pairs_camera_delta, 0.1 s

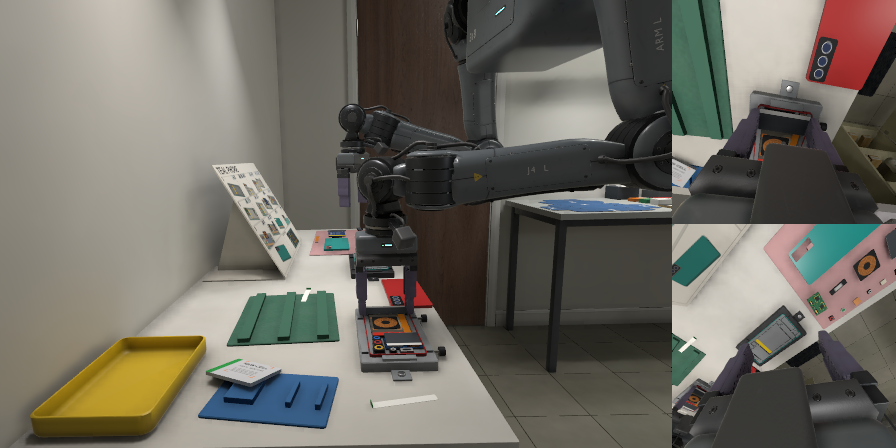R 49 -63 1029, 3 98 17, 50 -16 85, 94. L 82 135 647, 3 99 17, 100 -3 -1, 67. Base. Camera 273, -3 -99 -17

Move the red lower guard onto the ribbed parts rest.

L: position x=+0 y=-9 z=-1 rotation rx=+0.0 ry=+0.1 rz=+0.1 grip=-6
